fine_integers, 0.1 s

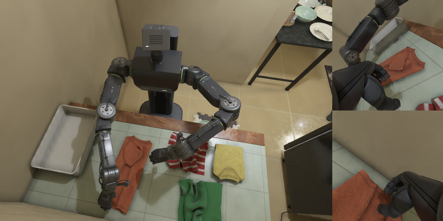R 760 -127 894, 2 0 -100, 98 -20 2, 29, tips 13 18 104, 18 59 105, 3 60 105, -11 61 102, -23 63 92. L 535 84 991, 0 0 -100, -15 99 0, 50, tips 13 -8 104, 18 -70 105, 3 -70 105, -10 -71 102, -24 -73 92. Base. Camera 752 119 1909, -46 -4 -89, -12 99 2
76045,-12670,89396,24203,19838,179,2912,1304,1806,10425,1770,5944,10538,328,6011,10528,-1071,6093,10248,-2324,6274,9160,53512,8368,99142,-2289,31312,-55,4991,1294,-784,10416,1782,-7037,10507,339,-7034,10515,-1050,-7112,10193,-2352,-7261,9198,0,0,0

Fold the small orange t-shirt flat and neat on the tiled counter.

76184,-12457,88508,24188,19819,211,2985,1302,1830,10420,1771,6094,10537,327,6046,10598,-1074,6087,10251,-2317,6260,9160,53513,8340,99141,-2289,31314,-57,4993,1300,-781,10416,1779,-7049,10507,342,-7041,10514,-1097,-7150,10195,-2268,-7178,9204,0,-7,-5
